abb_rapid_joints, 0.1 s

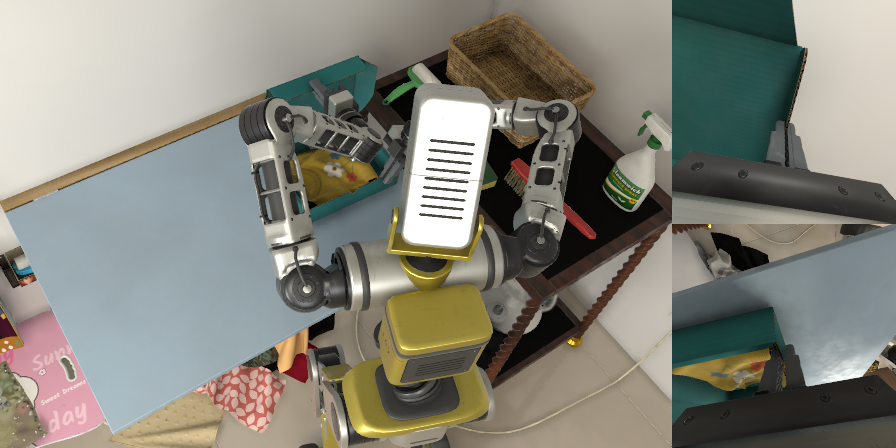R joints 104 33 -120 93 -51 54 112, 442 -68 55, -15 44 -88, -94 -33 0, 7. L joints 127 7 -131 109 -142 92 40, 563 95 268, 95 32 -6, 6 2 100, 2. Torso joints 319. Base. Camera -592 379 1460, 54 -17 -82, -21 -98 7
T_ROB_R: MoveAbsJ [103.8,32.7,-119.6,93.1,-50.8,54.0,112.1], vmax, fine, tool0;
T_ROB_R: g_MoveTo 6.5;
T_ROB_L: MoveAbsJ [126.6,7.3,-131.4,109.5,-142.4,91.7,40.4], vmax, fine, tool0;
T_ROB_L: g_MoveTo 1.8;
Set_torso [318.7];
Set_base [0.0,0.0,0.0];

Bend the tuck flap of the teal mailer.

T_ROB_R: g_MoveTo 8.2;
T_ROB_L: MoveAbsJ [128.5,10.5,-127.4,108.9,-135.5,86.7,34.5], vmax, fine, tool0;
T_ROB_L: g_MoveTo 0.5;
